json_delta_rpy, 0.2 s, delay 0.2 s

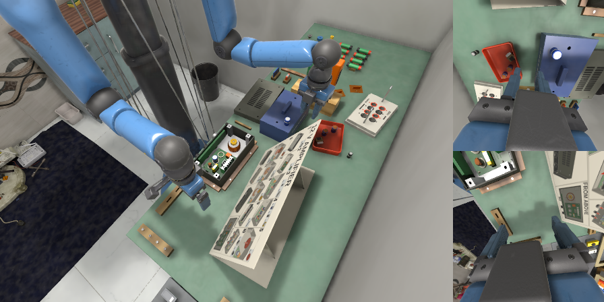R 445 -97 142, 0 0 -100, 96 28 0, 94. L 393 379 148, 0 0 -100, -95 -30 0, 34. Base. Camera 761 -100 780, -51 21 -83, 50 86 -9

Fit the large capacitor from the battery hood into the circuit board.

{"left": {"position": {"x": -9.3, "y": -17.8, "z": -4.3}, "rotation": {"roll": -0.3, "pitch": -0.3, "yaw": 2.0}}}
